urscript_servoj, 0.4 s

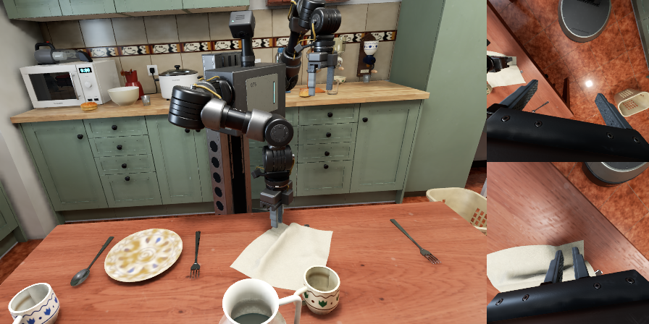R joints 102 51 -116 100 -73 5 131, 507 -401 28, 0 0 -100, -13 99 0, 18. L joints 154 -15 -130 82 -30 67 -157, 451 -73 365, 0 0 -100, 0 100 0, 110. Torso joints 614. Camera 922 -953 535, -64 65 -41, 73 68 -5
servoj([1.7835, 0.8854, -2.0258, 1.7453, -1.2661, 0.0798, 2.2802]) # right
rq_move(213) # right
servoj([2.6797, -0.2642, -2.2703, 1.4234, -0.5182, 1.1765, -2.7411]) # left
rq_move(0) # left
set_torso([0.614])

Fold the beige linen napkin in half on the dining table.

servoj([1.7801, 0.9449, -2.0703, 1.8038, -1.2246, 0.0412, 2.1674]) # right
servoj([2.6805, -0.2660, -2.2695, 1.4220, -0.5186, 1.1776, -2.7402]) # left
